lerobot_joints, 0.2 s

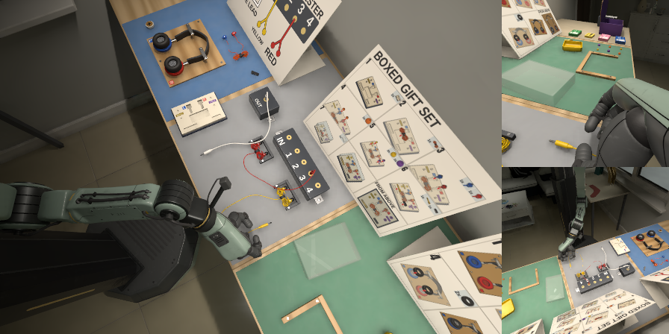R joints 46 -3 105 -26 -63 81, 395 -421 814, 45 -19 -87, -40 -92 0, 9, tips 22 36 129, 23 77 131, 8 53 89, -14 48 79. Torso joints 667. Camera 367 -433 1532, 22 19 -96, 67 -75 0
{"j1.pos": 46.4, "j2.pos": -3.5, "j3.pos": 105.0, "j4.pos": -26.5, "j5.pos": -63.5, "j6.pos": 80.8, "grip.pos": 8, "thumb_x.pos": 22.0, "thumb_y.pos": 36.3, "thumb_z.pos": 128.5, "index_x.pos": 23.5, "index_y.pos": 76.6, "index_z.pos": 130.6, "middle_x.pos": 8.4, "middle_y.pos": 52.7, "middle_z.pos": 89.2, "ring_x.pos": -13.5, "ring_y.pos": 48.2, "ring_z.pos": 79.4, "t1.pos": 667.2}

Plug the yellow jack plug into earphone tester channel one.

{"j1.pos": 46.0, "j2.pos": -2.0, "j3.pos": 102.2, "j4.pos": -26.7, "j5.pos": -62.3, "j6.pos": 81.3, "grip.pos": 8, "thumb_x.pos": 22.1, "thumb_y.pos": 36.2, "thumb_z.pos": 128.5, "index_x.pos": 23.3, "index_y.pos": 76.8, "index_z.pos": 130.7, "middle_x.pos": 8.3, "middle_y.pos": 52.7, "middle_z.pos": 89.0, "ring_x.pos": -13.5, "ring_y.pos": 48.2, "ring_z.pos": 79.0, "t1.pos": 667.2}
